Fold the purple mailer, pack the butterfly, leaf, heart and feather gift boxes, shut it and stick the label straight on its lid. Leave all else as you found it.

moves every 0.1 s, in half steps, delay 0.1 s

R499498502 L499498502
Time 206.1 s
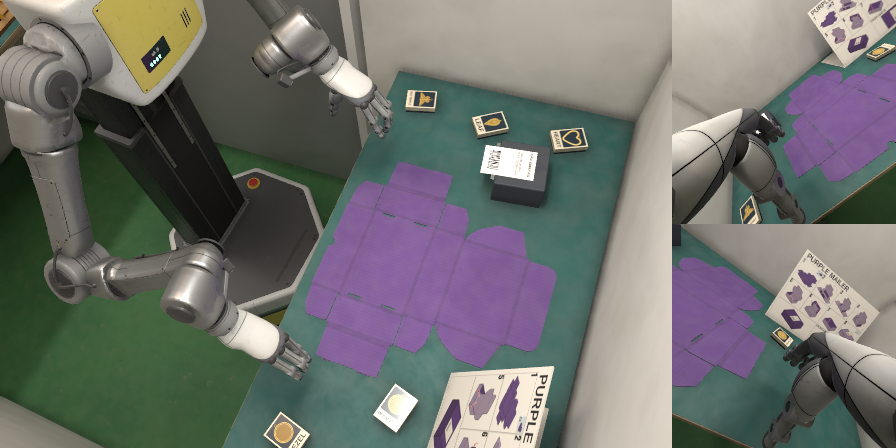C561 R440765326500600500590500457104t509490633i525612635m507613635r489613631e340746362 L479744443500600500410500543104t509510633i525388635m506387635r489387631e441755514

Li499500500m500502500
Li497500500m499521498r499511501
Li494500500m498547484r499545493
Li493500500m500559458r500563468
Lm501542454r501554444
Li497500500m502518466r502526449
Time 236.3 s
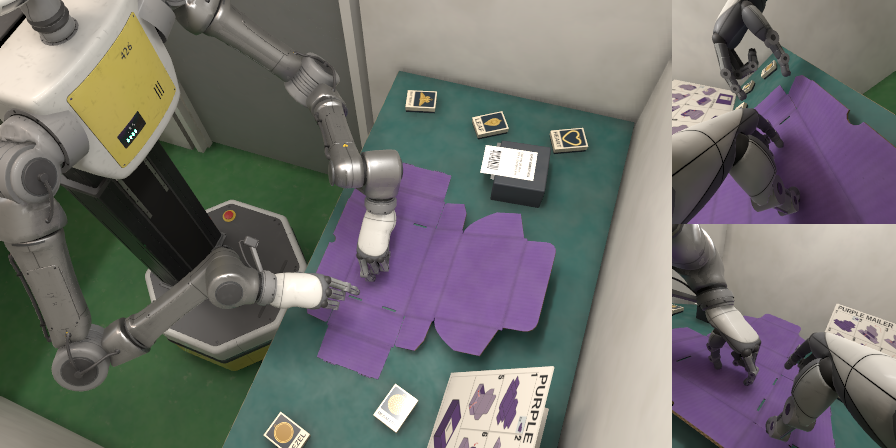C561 R467774358537590525592469477055t511503634i516600636m507547581r489543572e344761322 L486792383515599495529500596042t512489631i516409632m507453580r489456572e451755484

R569508459522504515500t498490499i500510498 L491528508481502473500
R569508459522504515500t499492499 L491528508481502473500t500503500
R570508457521504515500 L494530506482502471500
R570510457521506515500 L494530506482500471500
R569512459521506513500 L494528506481500473500i501499500
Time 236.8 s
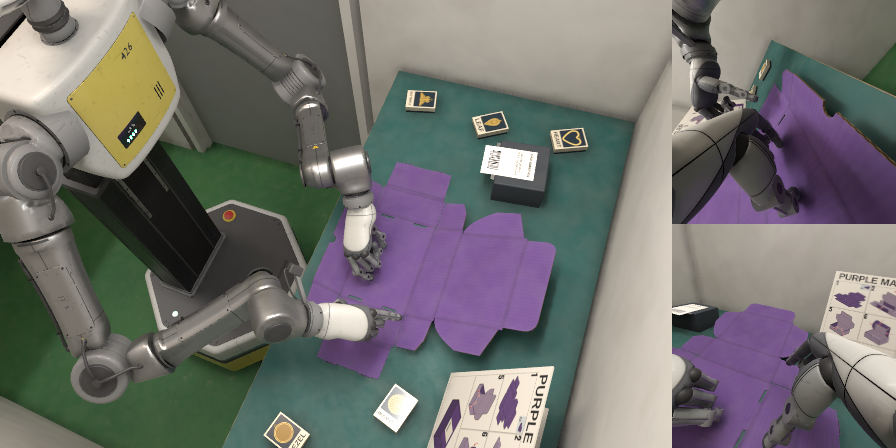C561 R487776346524586544594490468072t509490633i516608636m507547581r489543572e366750314 L485792384547587483531502595042t512490630i516409632m507453580r489456572e438765493

R569520459523508513500 L496528507481502473500
R568532458524512512500 L496528507481502473500
R564544462522516511500 L496528507483502474500
R560552470517516507500 L496528505483502474500
R552544481510512503500 L498526506484500476500t500501501
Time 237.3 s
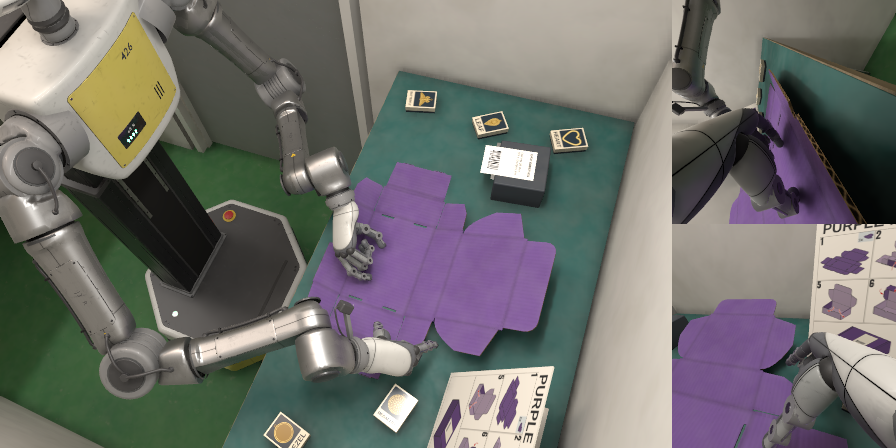C561 R505785337521577560591508458072t509490633i516608636m507547581r489543572e382745317 L484793384570567473534503594043t512490630i516409632m507453580r489456572e424772498

R548520494504506501500 L500524506489500488500
R547496504 L501522504i500500501
R548486509
R537478509
R508452513501500498500
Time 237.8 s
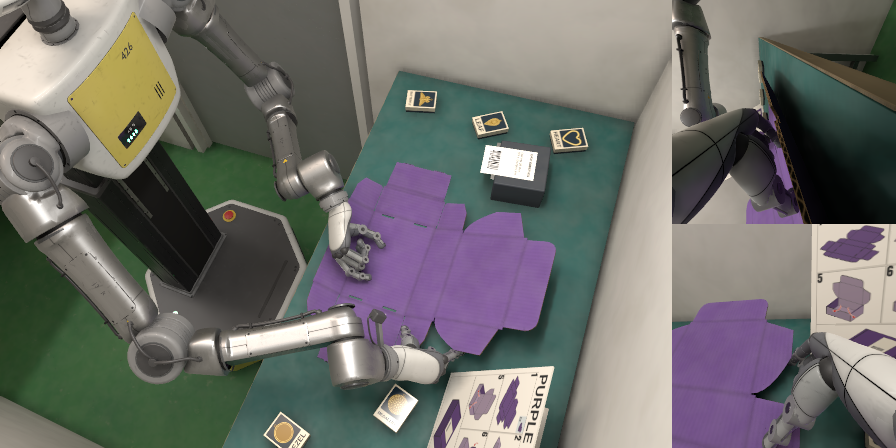C561 R517785336522576561589509456072t509490633i515607636m507547581r489543572e394742322 L484793384575560471534503594043t512491631i516409633m507453580r489456572e419774498

R480428517502498494500t500501500i501506498 Lt500499500
R463422518505494491500i502507498
R454426519507492490500t500504501i501502500e455494463
R448434519509492490500t500506502i501497501m500500499r500500499 Li501500499
R439440521510490488500t500513503i500488503m500500497r500500497
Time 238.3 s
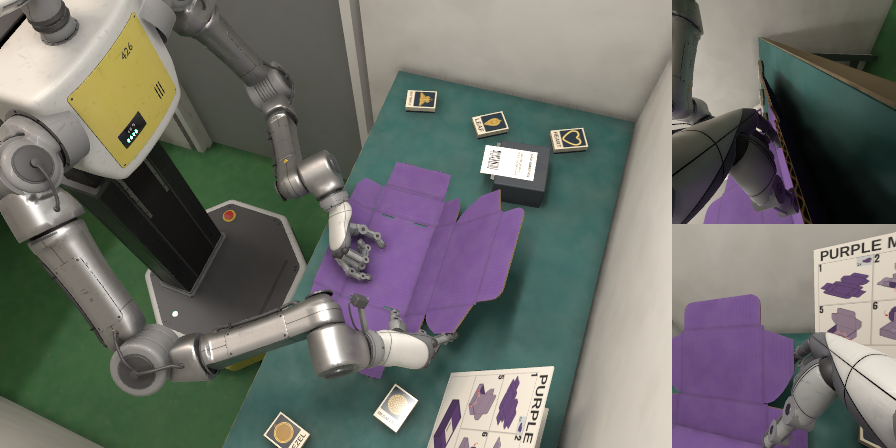C561 R508766341525571566591505460069t509493634i516610635m507547580r489543572e384741314 L484793384575560471534503594043t512490631i516408632m507453580r489456572e419773498

R431450525510490488500t501525503i501476504m500500496r500500497
R427458525510492488500t500524502i501476503r500500497 Lt500499500
R423470530507494492500t500531499i502469500m500500497r500500497
R422484534t498516499i501483500m500500497r500500497
R422498536503496499500t498514498i502484499m500500497r500500497 Lt500498499
